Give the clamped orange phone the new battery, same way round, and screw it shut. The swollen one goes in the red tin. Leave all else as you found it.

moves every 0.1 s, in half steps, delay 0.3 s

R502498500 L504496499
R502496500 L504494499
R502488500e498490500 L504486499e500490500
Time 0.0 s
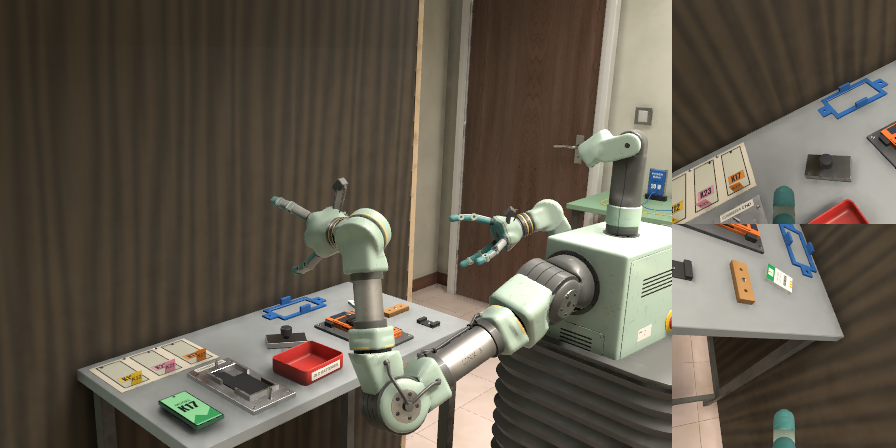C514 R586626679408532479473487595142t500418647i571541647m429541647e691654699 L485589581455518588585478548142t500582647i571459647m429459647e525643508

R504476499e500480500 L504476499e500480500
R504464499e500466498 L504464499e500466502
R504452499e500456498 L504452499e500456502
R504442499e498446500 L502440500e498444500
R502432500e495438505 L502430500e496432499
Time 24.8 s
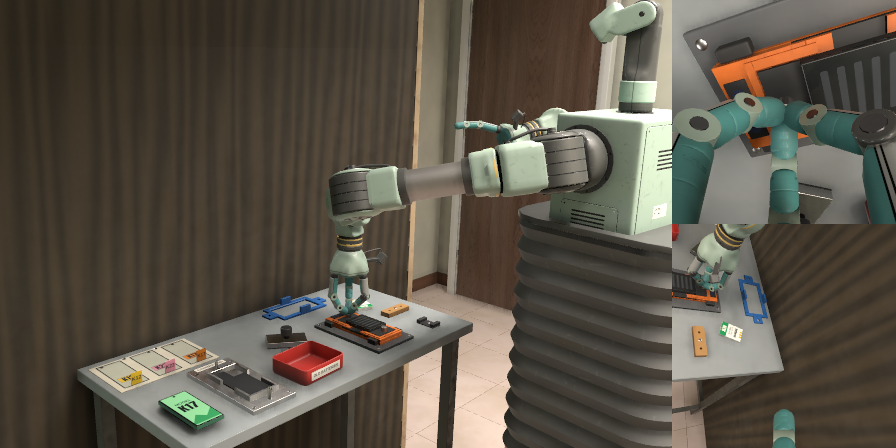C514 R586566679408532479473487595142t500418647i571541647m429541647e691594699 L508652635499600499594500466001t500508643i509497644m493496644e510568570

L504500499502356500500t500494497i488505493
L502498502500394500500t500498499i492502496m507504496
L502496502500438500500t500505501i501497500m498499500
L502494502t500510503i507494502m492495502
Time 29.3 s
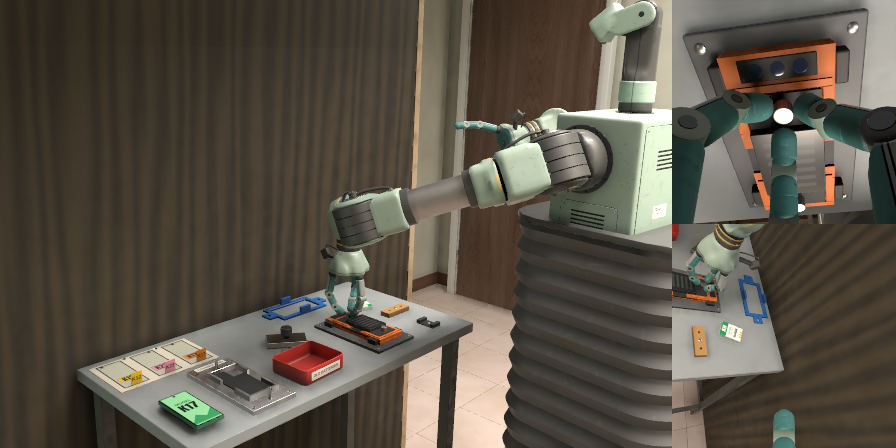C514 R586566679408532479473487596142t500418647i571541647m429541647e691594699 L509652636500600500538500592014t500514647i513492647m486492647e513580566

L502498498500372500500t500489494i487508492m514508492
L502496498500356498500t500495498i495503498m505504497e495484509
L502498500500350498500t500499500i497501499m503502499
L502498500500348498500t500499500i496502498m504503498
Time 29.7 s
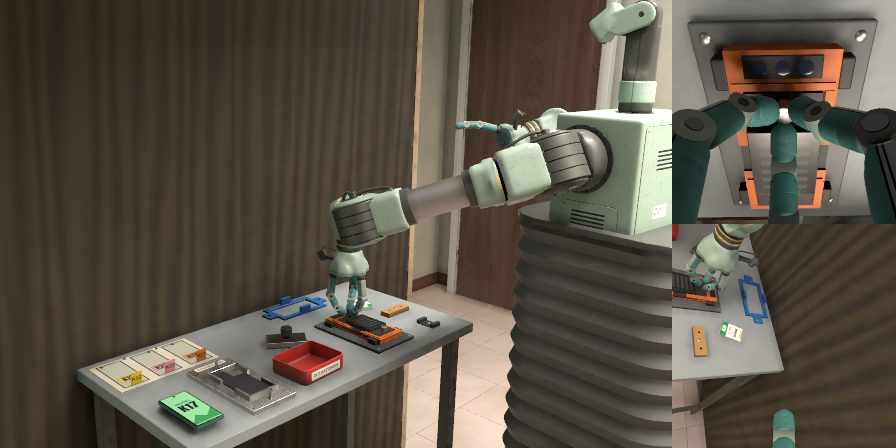C514 R586566679408532479473487596142t500418647i571541647m429541647e691594699 L509652635500600500520500598006t500511646i510495645m490494645e513580566

L502500500498348500500t500498499i495502497m505503497
L502500500498348500500i493503497m506504497
L502500500498348500500t500497498i492504496m507505495
L502500500500346500500t500496498i491504495m508505495
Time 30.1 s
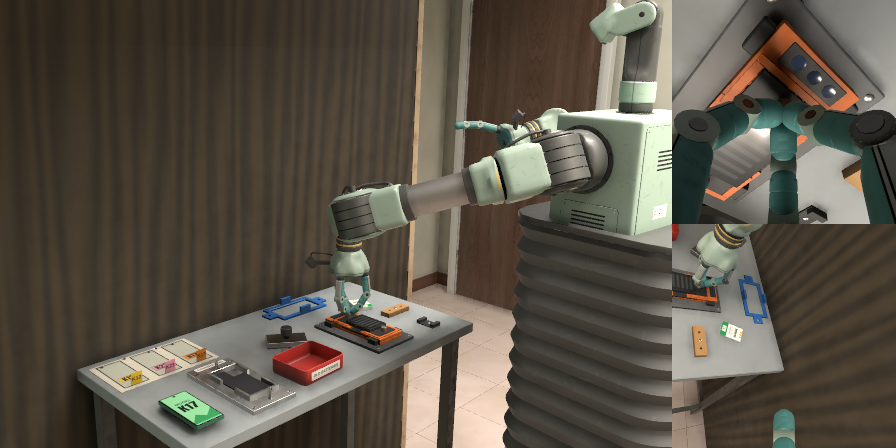C514 R586566679408532479473487595142t500418647i571541647m429541647e691594699 L509652635501600500435500576001t500507644i508496644m492495644e512577566

L502500500500348500500t500495497i490505494m509506494
L500500500500348500500t500494497i489505494m510506494
L500500500500348498500t500493497i488506493m511507493
L500500498500348498500
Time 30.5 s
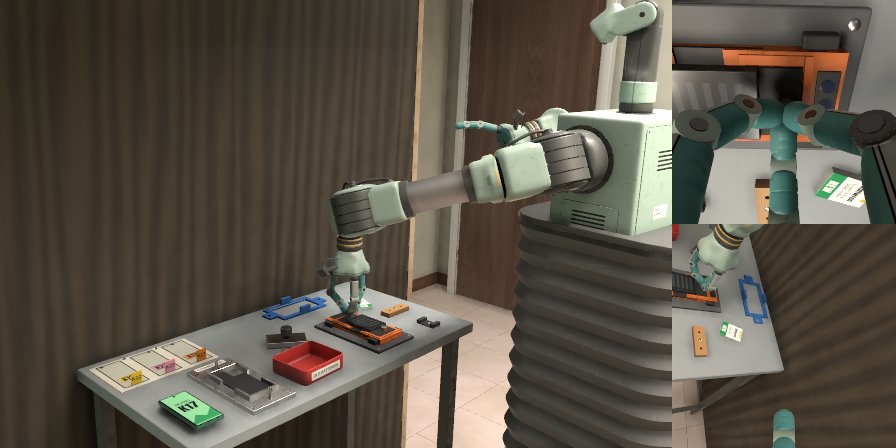C514 R586566679408532479473487595142t500418647i571541647m429541647e691594699 L509652635500600500401500513001t500507644i508496644m492495644e511575567

L500500498500348500500t500493496
L500500498500348500500
L502500498500348500500
L502500498500346500500e498484512
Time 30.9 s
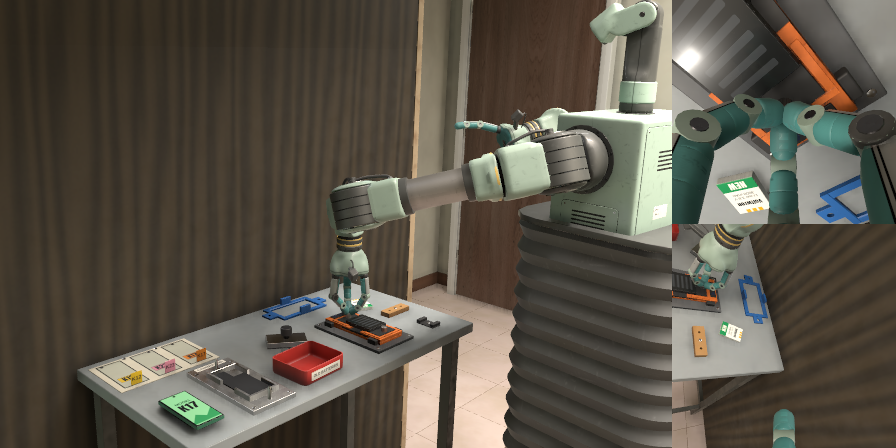C514 R586566679408532479473487595142t500418647i571541647m429541647e691594699 L509652635501600500424500435001t500507644i508496644m492495644e511573567

L502500498500346500500
L502500498500348500500
L502500498500348498500
L502500498500348498500
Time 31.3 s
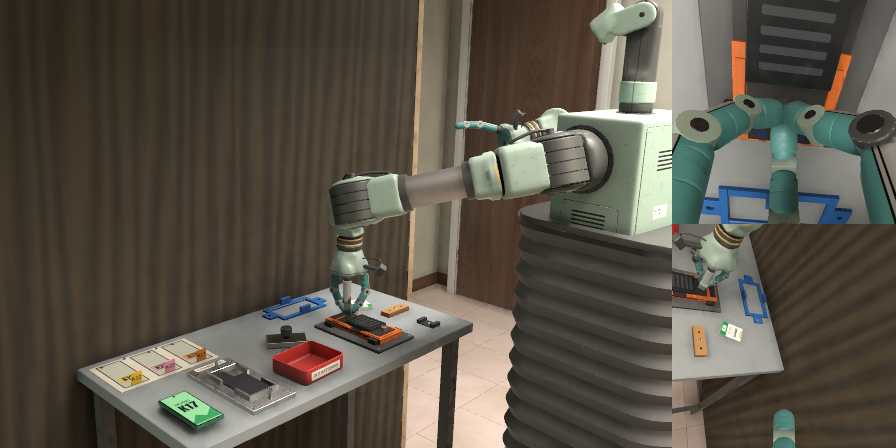C514 R586566679408532479473487596142t500418647i571541647m429541647e691594699 L509652635500600500497500400001t500507644i508496644m492495644e510571568

L502500498500348498500
L502500498498348500500
L502500498498348500500
L502500498498348500500
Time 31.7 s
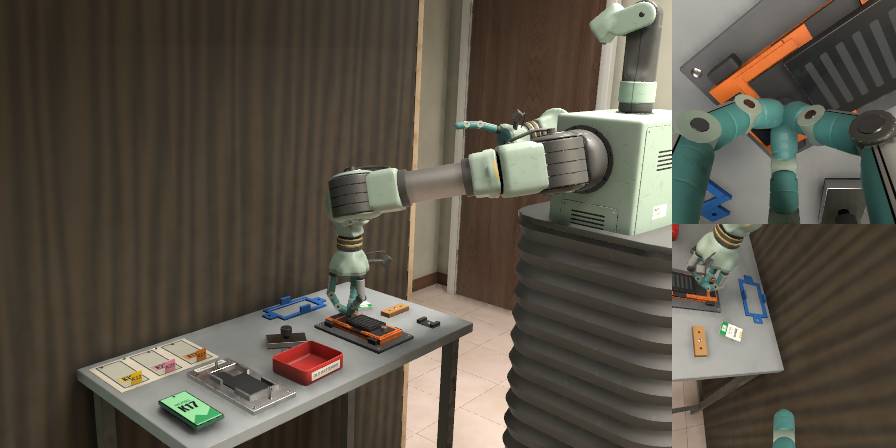C514 R586566679408532479473487596142t500418647i571541647m429541647e691594699 L509652636500600500572500431001t500507644i508496644m492495644e510569569

L502500498500348500500
L502500498500356500500
L502498498500394500500t500497498i493503495m507504495
L502496500500438500500t500505501i501498500m499499500
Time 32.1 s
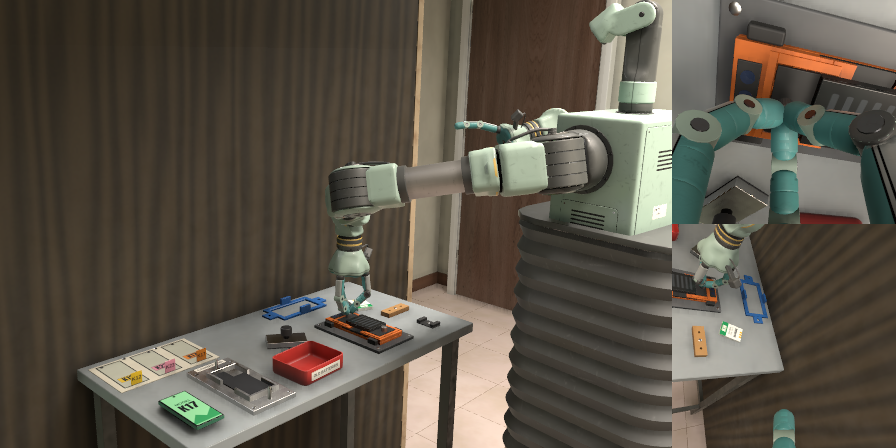C514 R586566679408532479473487596142t500418647i571541647m429541647e691594699 L509652635500600499598500517001t500507644i508496644m492496644e510566570

Lt500510503i507495502m493495502
L504494499500500500500t500512503i509494503m492495502
L504494497500542500500
L504496497500586500500t500503501i504498501
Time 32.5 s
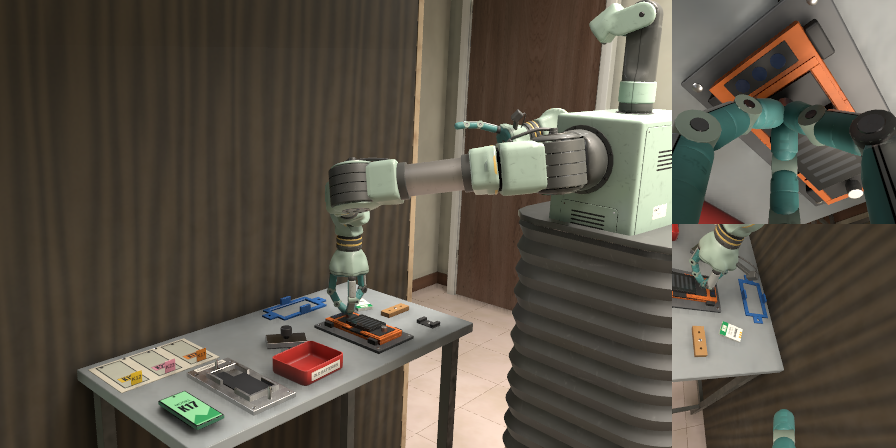C514 R586566679408532479473487595142t500418647i571541647m429541647e691594699 L509652635500600499574500567002t500509644i508496644m492495644e510564571

L502498498500620500500e503508504
L502498498502634500500t500499500
L500498500502640500500
L502498498502642500500
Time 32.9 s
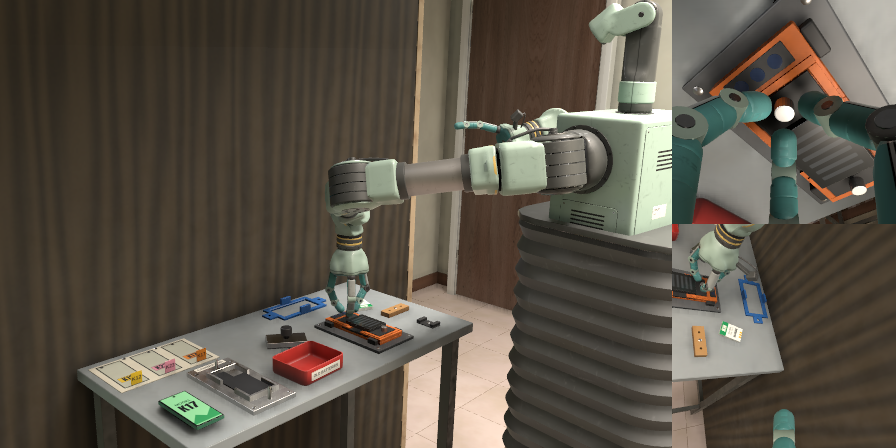C514 R586566679408532479473487596142t500418647i571541647m429541647e691594699 L509651635500600499588500547021t500519647i516491647m484491646e510565570

L502498498500642502500
L502496498500642502500
L502496500500642502500
L502498498500642500500
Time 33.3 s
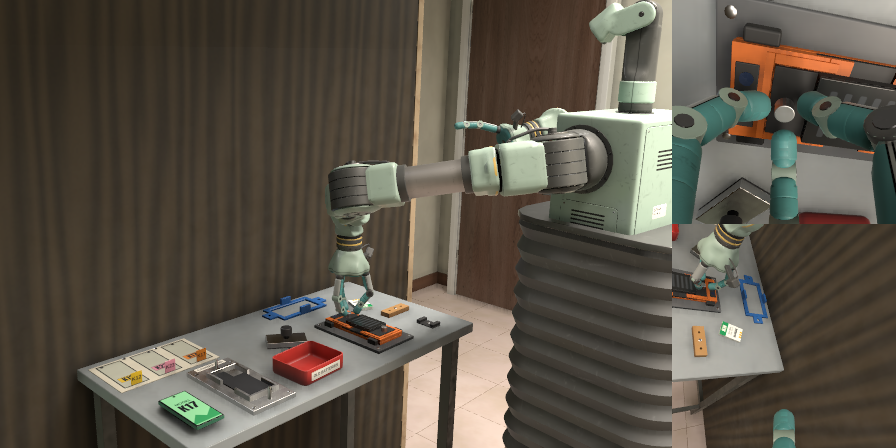C514 R586566679408532479473487595142t500418647i571541647m429541647e691594699 L509652635500600500596500473021t500518647i516491647m484491646e510567569

L502498498500642500500
L502498498500642500500
L502498498500642500500
L502496500502642500500
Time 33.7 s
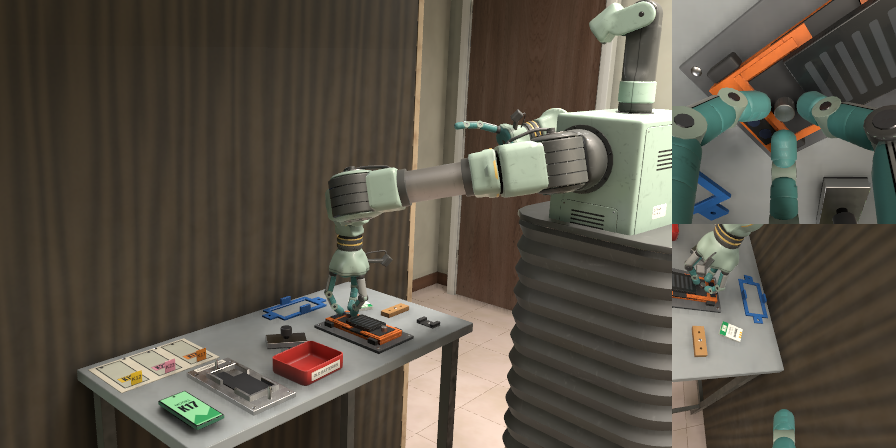C514 R586566679408532479473487596142t500418647i571541647m429541647e691594699 L509651635500600500557500418021t500518647i516491647m484491646e510569569

L502496498502642500500
L502496500502642500500
L502498500500642502500
L502498500500642502500
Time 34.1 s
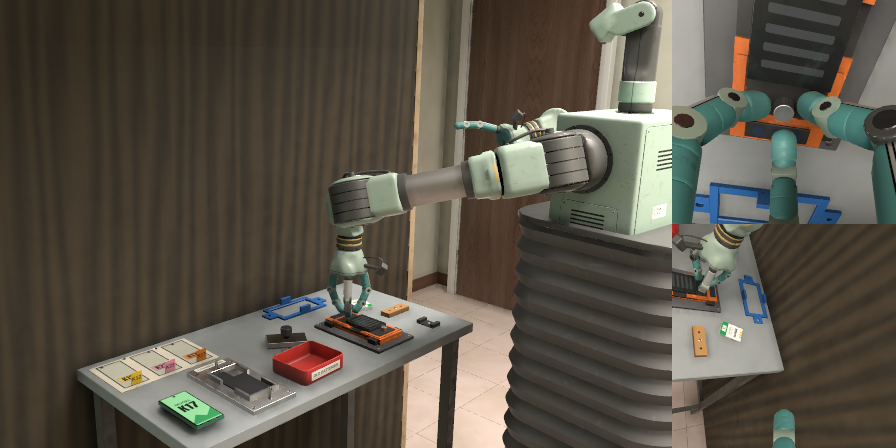C514 R586566679408532479473487596142t500418647i571541647m429541647e691594699 L509652635500600500483500401021t500518647i516491647m484491646e510571568

L502498500500642502500
L502498498500642500500e503506506
L502500498502642500500
L504500497502642500500
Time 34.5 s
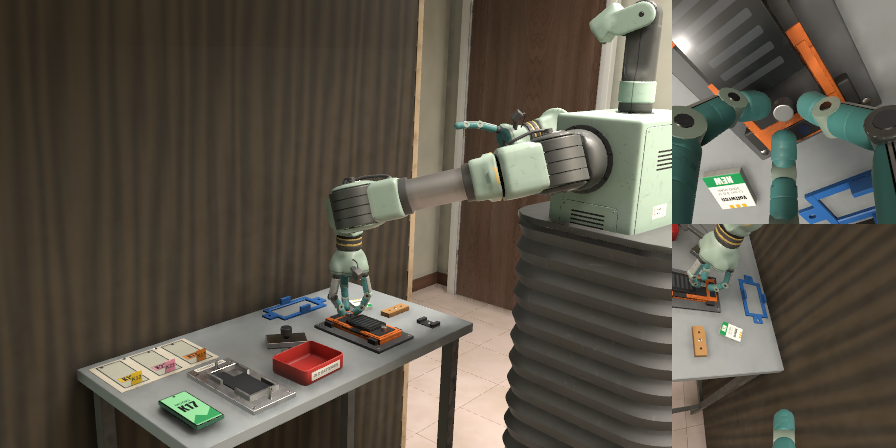C514 R586566679408532479473487595142t500418647i571541647m429541647e691594699 L509652635500600500419500442021t500518647i516491647m484491646e511574567

L502500498502642500500
L502500498500634502500
L502498498500598502500
L502498498500556502500
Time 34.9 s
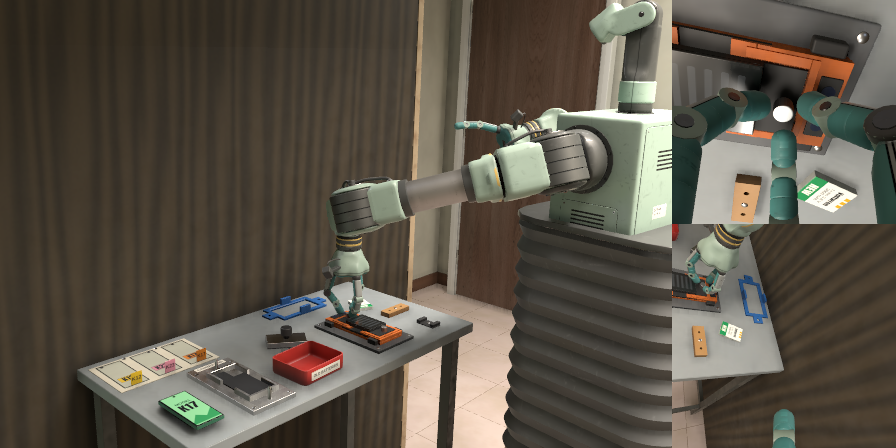C514 R586566679408532479473487596142t500418647i571541647m429541647e691594699 L509652635501600500403501525021t500518647i516491647m484491646e511576567

hold
hold
L502498500500502500500
hold
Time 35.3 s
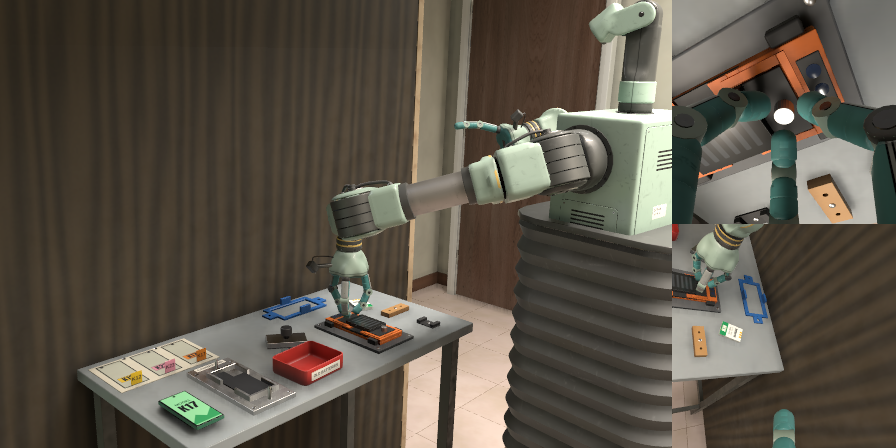C514 R586566679408532479473487595142t500418647i571541647m429541647e691594699 L509652635500600500428500570021t500518647i516491647m484491646e512577567

hold
hold
L502498498t500495500i496502500m504502500
hold
L502500498t500495500i496502500m504502500
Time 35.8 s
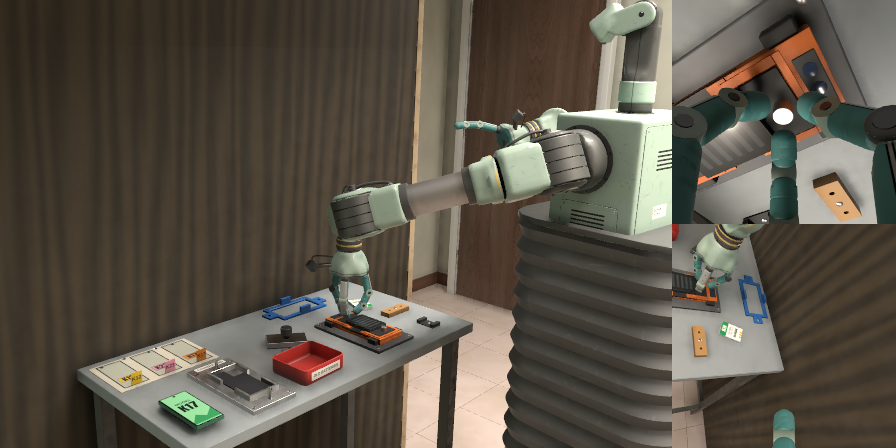C514 R586566679408532479473487595142t500418647i571541647m429541647e691594699 L509652636500600500430500571021t500518647i516491647m484491646e512577567

L502498498500492500500t500495500i495502500m504502500
L502498500500454500500t500498500i496502500m504502500
L502498500500410500500t500498499i499501499m501501499
L502498498500376500500t500495497i494504496m505504496
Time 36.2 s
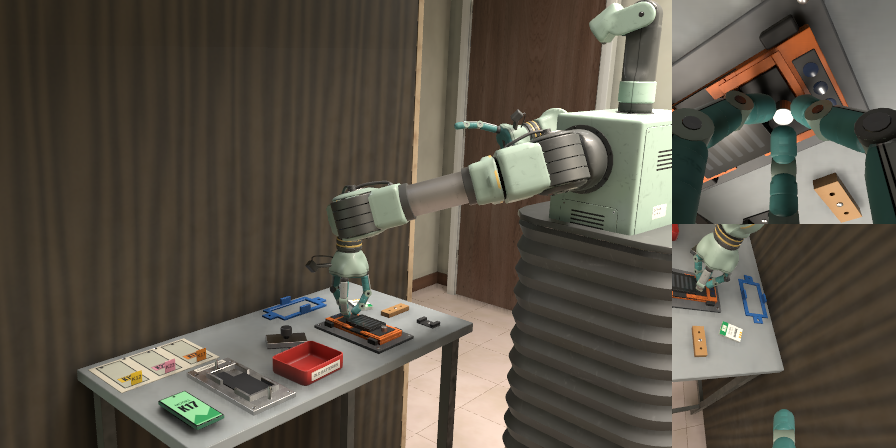C514 R586566679408532479473487596142t500418647i571541647m429541647e691594699 L509652635500600500429500571012t500513647i512493647m488493647e512577567

L502498498500360500500t500490495i488506493m510507494
L502498498500354498500t500489494i485507491m512508492
L502498498500352498500m511507494
L502498500500350498500i486506492
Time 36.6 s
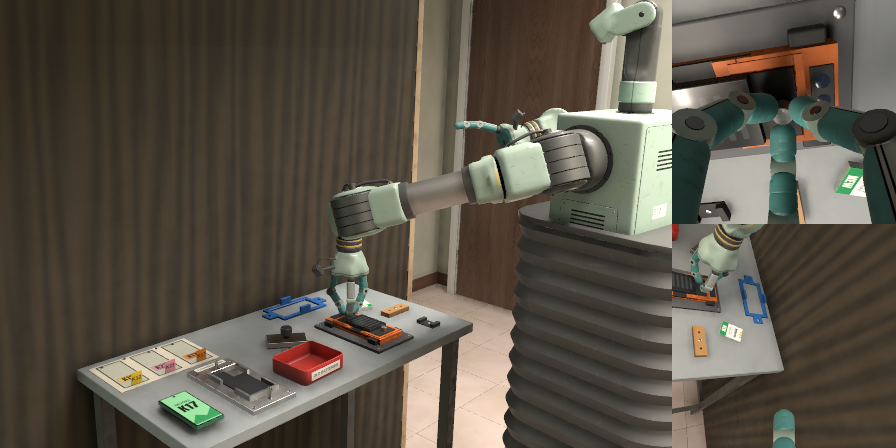C514 R586566679408532479473487595142t500418647i571541647m429541647e691594699 L509652636500600500405500532009t500512647i512494646m489493646e512576567

L504498499500350500500
L504498499498352500500
L504498499500352500500
L502498500500352498500
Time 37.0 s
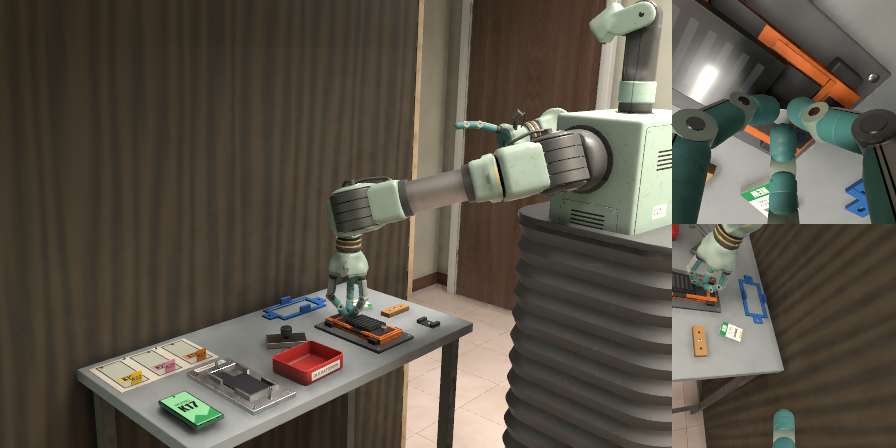C514 R586566679408532479473487595142t500418647i571541647m429541647e691594699 L509652635501600500412501453007t500511646i511494646m490494645e511575567

L502498500500350498500
L502498500500350498500e498484512
L502498500500350500500
L502498500500352500500
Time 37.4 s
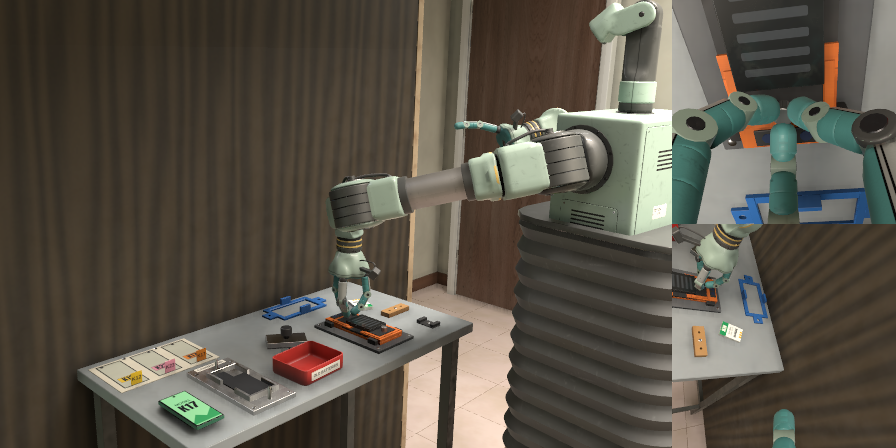C514 R586566679408532479473487595142t500418647i571541647m429541647e691594699 L509652635500600500484500401007t500511646i511494646m490494645e511572567

L502498500500352500500
L502498500500352500500
L502498500500352498500
L502498500500352498500
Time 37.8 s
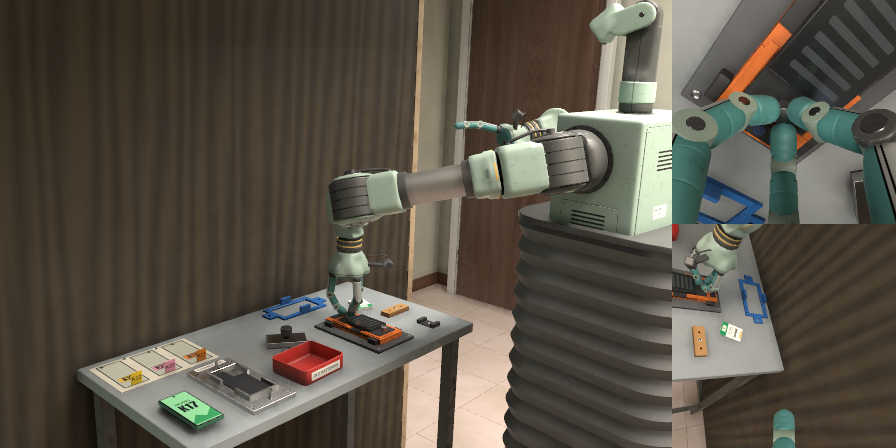C514 R586566679408532479473487595142t500418647i571541647m429541647e691594699 L509652635500600500561500421007t500511646i511494646m490494645e510570568

L500498500500358498500
L500496500500396500500
L500494500500440500500
L502492498
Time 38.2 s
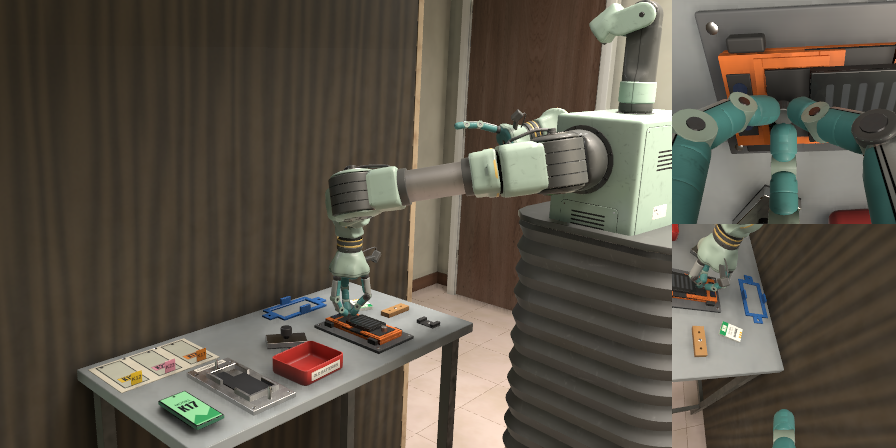C514 R586566679408532479473487596142t500418647i571541647m429541647e691594699 L509652635500600500598500479007t500511646i511494646m490494646e510568569

L502490498t500495498i494502497m505504497
L504490497i498502499m504502498
L502484498t500498499i497503498m505503497
L502480498t500497498i496504497m506503496
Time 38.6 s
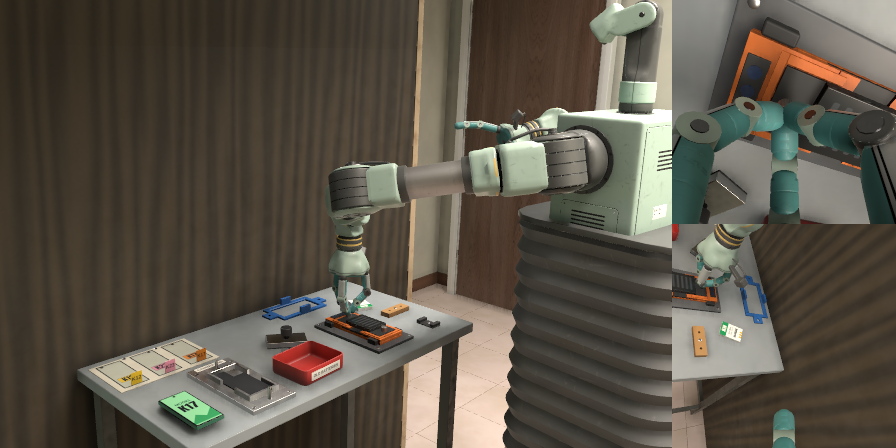C514 R586566679408532479473487595142t500418647i571541647m429541647e691594699 L509652636500600500599500515000t500507644i506495644m492496645e510567570

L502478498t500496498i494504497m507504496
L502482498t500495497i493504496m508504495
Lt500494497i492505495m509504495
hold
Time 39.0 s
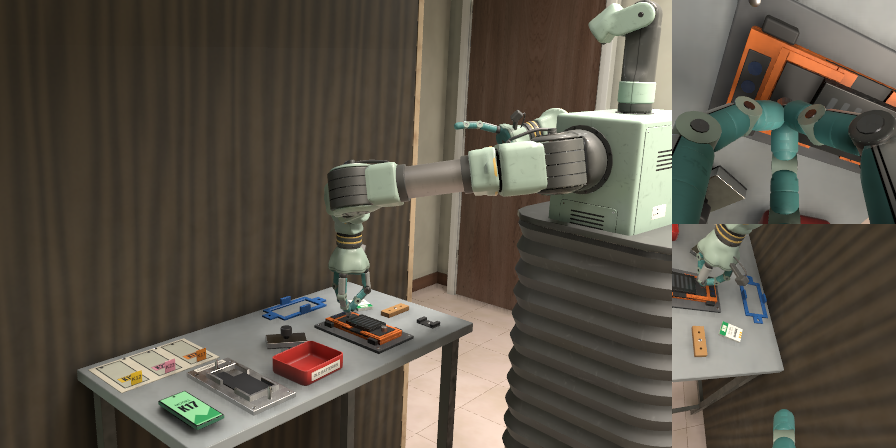C514 R586566679408532479473487596142t500418647i571541647m429541647e691594699 L509649635500600500599500515001t500508644i507496644m492496644e509565569

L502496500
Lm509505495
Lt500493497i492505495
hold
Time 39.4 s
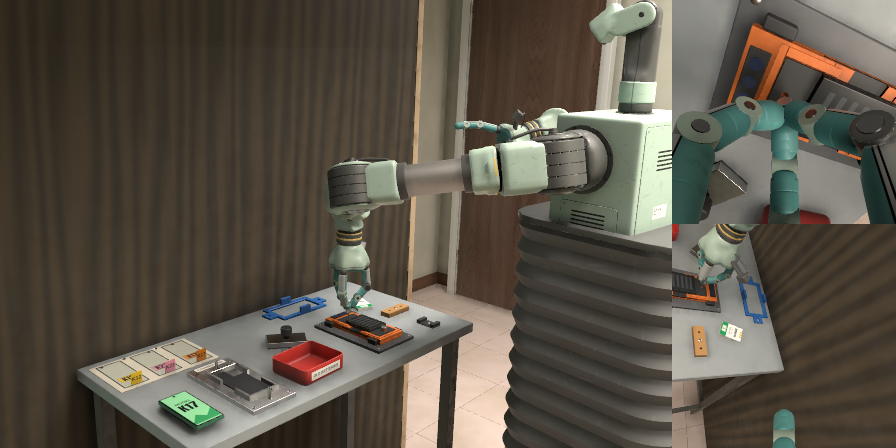C514 R586566679408532479473487596142t500418647i571541647m429541647e691594699 L509648635500600500599500515000t500508644i506496644m493496644e509565569

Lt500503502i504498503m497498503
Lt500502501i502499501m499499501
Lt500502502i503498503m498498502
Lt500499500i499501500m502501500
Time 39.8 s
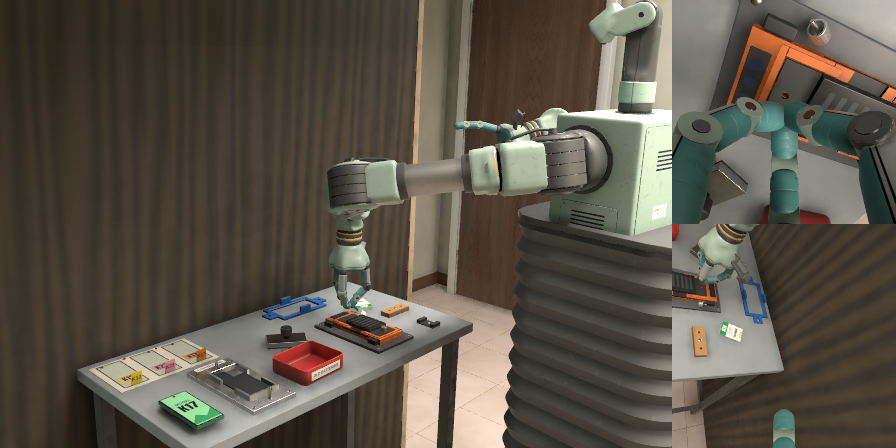C514 R586566679408532479473487596142t500418647i571541647m429541647e691594699 L509648636500600500599500515000t500507645i506496644m493496644e509565569

L507496503500494500500t500498499i498502499m503501499
L519488515500480500500t500503499i501500499m499499499
L533486533500460500500t500510501i508496501m492495501
L550494551498436500500t500513501i511493501m488494501
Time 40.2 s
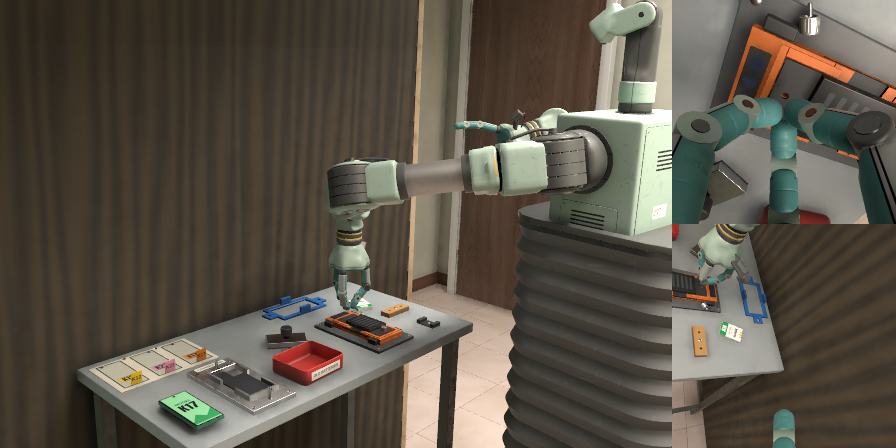C514 R586566679408532479473487595142t500418647i571541647m429541647e691594699 L509648636500600500599500515002t500509646i508495646m492495646e509565569

L558510560498420500500
L553528555498422500500
L541536542500436500500
L526528522m499499500
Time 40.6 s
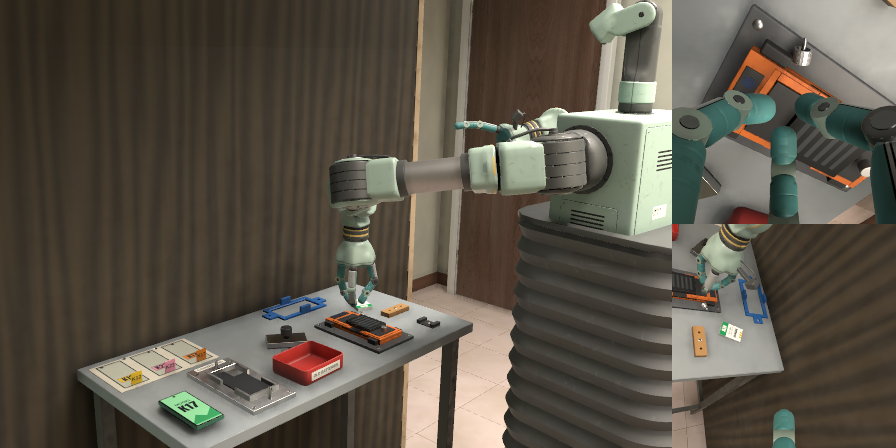C514 R586566679408532479473487595142t500418647i571541647m429541647e691594699 L514647641500600500593500537020t500519647i515491646m485491646e510564573

hold
L506504501502494500500
L502500498
hold
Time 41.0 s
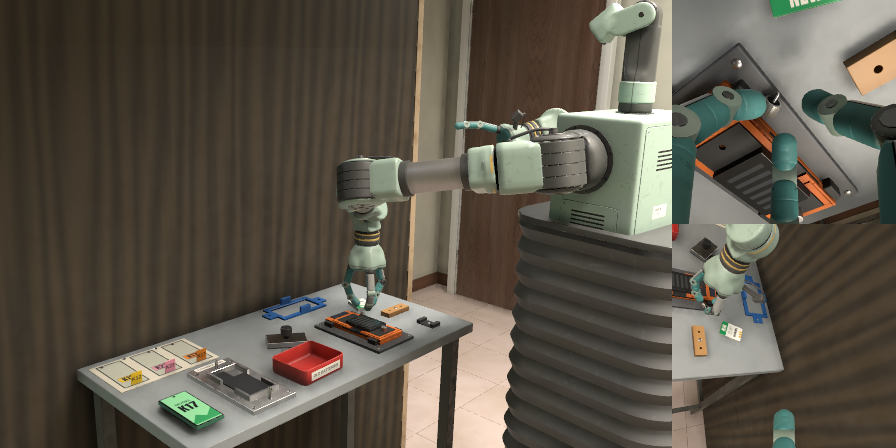C514 R586566680408532479473487596142t500418647i571541647m429541647e691594699 L520652648500600499576500565027t500522646i519489646m481489646e513566583

hold
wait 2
L499496496
hold
hold
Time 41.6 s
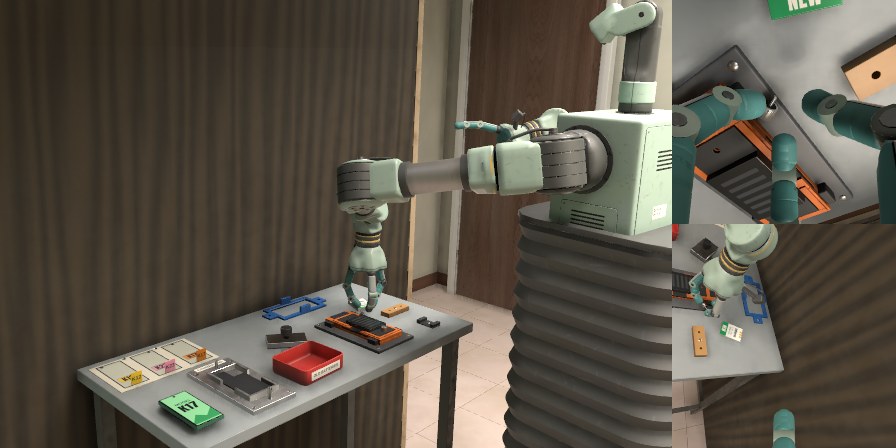C514 R586566679408532479473487596142t500418647i571541647m429541647e691594699 L520653648500600500575500567027t500522646i519489646m481489646e513566583

hold
L500506500500500502500
L500516500498498502500
L500522500
L500520500
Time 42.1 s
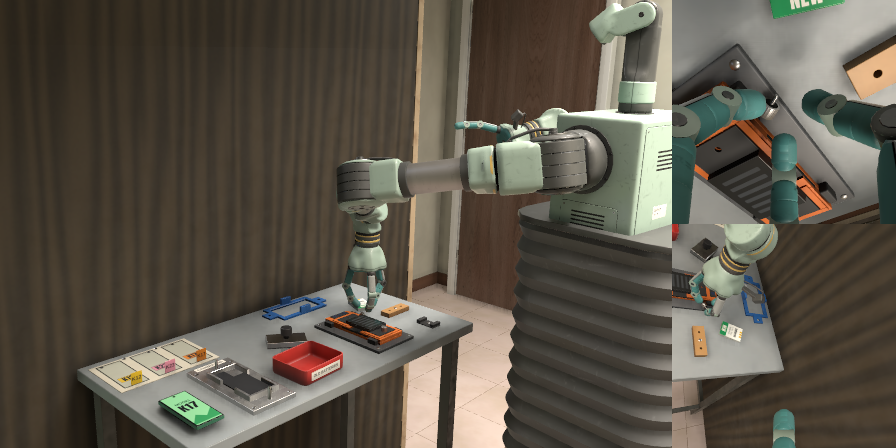C514 R586566679408532479473487596142t500418647i571541647m429541647e691594699 L520653648500600500575500566027t500522646i519489646m481489646e513566583

L502514500
L502510498
L503506495
L505502493
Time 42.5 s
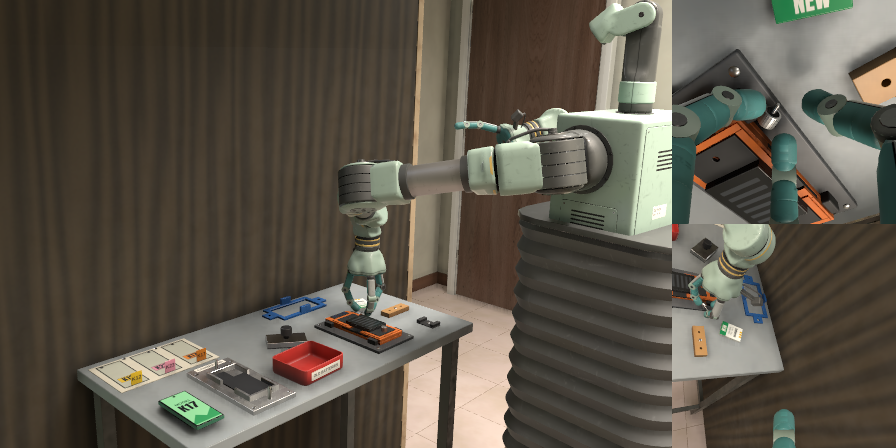C514 R586566679408532479473487596142t500418647i571541647m429541647e691594699 L520656648499600499574501567027t500522646i519489646m481489646e514568584

L509498493
L509498491
L509498491i500500501
L507498491
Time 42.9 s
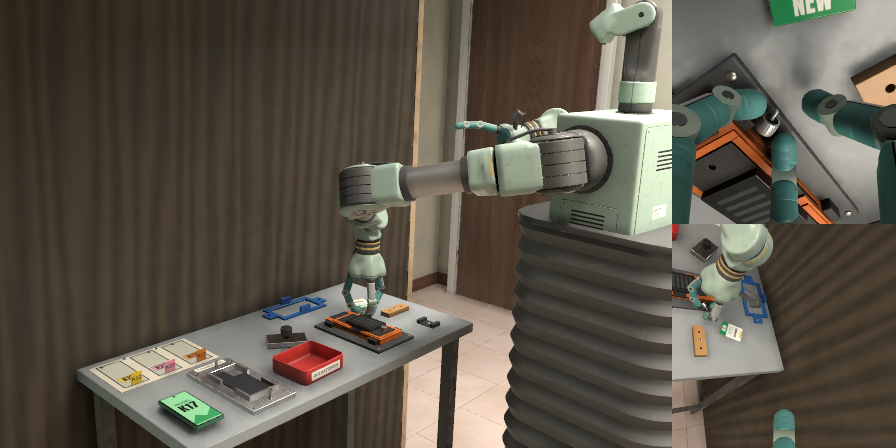C514 R586566679408532479473487596142t500418647i571541647m429541647e691594699 L520658648499600499574501567027t500522646i519489646m481489646e514569584

hold
L503496495
Li500499500
hold
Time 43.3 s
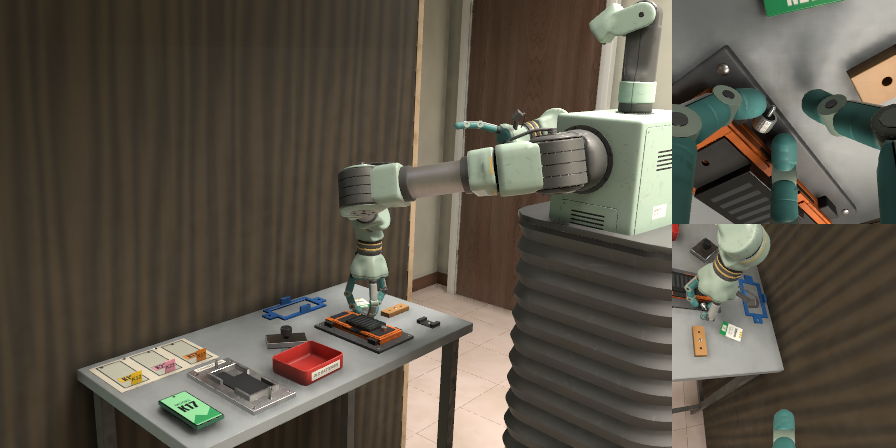C514 R586566679408532479473487596142t500418647i571541647m429541647e691594699 L521658647499600499574501567028t500522646i519489647m481489646e514569583

hold
Lt500499500i498501499m501500500
L499498496t500495500i495503499m504502500
L497498496i495502500
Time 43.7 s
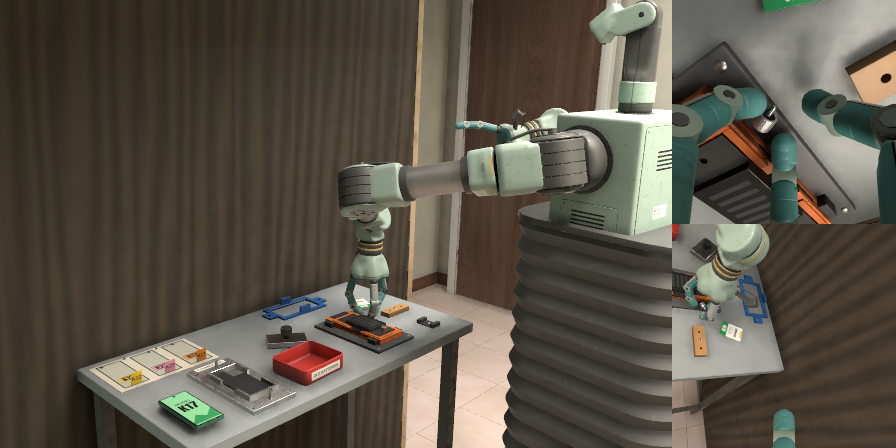C514 R586566679408532479473487596142t500418647i571541647m429541647e691594699 L521658647499600499574501567027t500522646i519489647m481489646e514569583

Lt500495500i496502500m504502500
Lt500495500i496502500m504502500
L499498496m504502500
Lt500499499i498501499m501501499
